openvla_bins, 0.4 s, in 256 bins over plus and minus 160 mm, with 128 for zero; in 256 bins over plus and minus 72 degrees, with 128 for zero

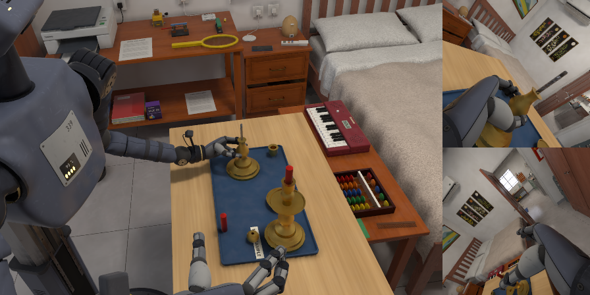R 24 141 529, 28 -48 83, 96 14 -24, 96, tips 15 -12 123, 21 106 124, 4 106 125, -13 107 122, -28 104 102. L 73 11 1388, 92 28 -27, -39 61 -69, 38, tips 15 -19 124, 24 -72 125, 6 -72 126, -10 -43 56, -22 -42 51. Camera 1005, -6 -76 -64

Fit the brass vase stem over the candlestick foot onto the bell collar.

128 128 128 128 128 128 255 128 128 128 128 128 128 128 128 128 128 128 128 128 128 128 128 129 129 128 128 128 63 128 128 128 128 128 128 128 128 128 128 128 128 128 128 128
